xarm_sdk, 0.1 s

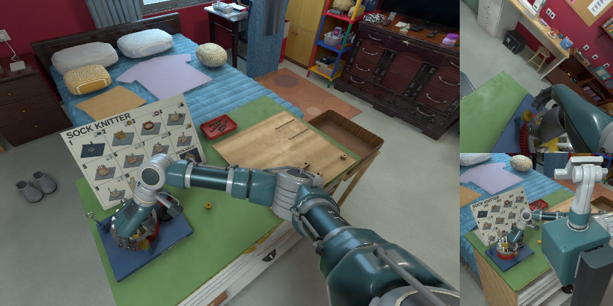R 449 111 130, 1 1 -100, -37 93 0, 32, tips 15 23 125, 24 70 125, 6 70 125, -10 40 66, -21 39 59. Base. Head -20 47. Camera 129 -28 745, 64 -23 -73, -34 -94 0
arm.set_servo_cartesian([448.7, 111.3, 129.8, 179.9, 0.7, -158.4])
arm.set_gripper_position(286)
arm.move_thumb(14.7, 22.8, 124.5)
arm.move_index(23.6, 70.5, 125.3)
arm.move_middle(6.5, 69.9, 125.0)
arm.move_ring(-10.2, 40.1, 65.5)
arm.move_little(-21.3, 38.7, 59.0)
base.move(0.0, 0.0, 0.0)
head.move(-20.0, 47.1)

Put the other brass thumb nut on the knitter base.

arm.set_servo_cartesian([465.4, 71.7, 143.4, 179.8, 0.7, -162.4])
arm.set_gripper_position(287)
arm.move_thumb(15.1, 22.7, 124.7)
arm.move_middle(6.5, 70.7, 124.9)
arm.move_ring(-10.3, 40.0, 65.3)
arm.move_little(-20.9, 38.7, 59.4)
base.move(0.1, 0.0, 0.0)
